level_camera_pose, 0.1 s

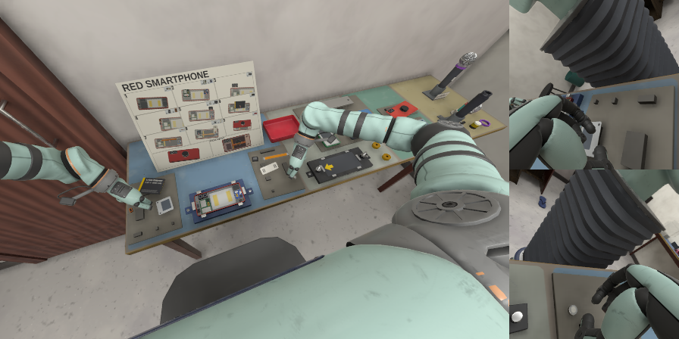R 151 556 337, 0 100 0, -51 0 -86, 8, tips 15 25 91, 15 54 92, 5 37 62. L -331 545 202, 3 100 2, -95 3 31, 10, tips 14 -23 90, 15 -56 91, 5 -37 62. Base. Head -20 54. Camera 585, 2 85 53, 100 -2 0
R538639334500600500449500414008t500500500i500500500m500500500 L417636300503600502405503531010t500500500i500500500m500500500 B500500500 E500500

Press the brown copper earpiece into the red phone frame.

L412637301502600501416501554010i500500501
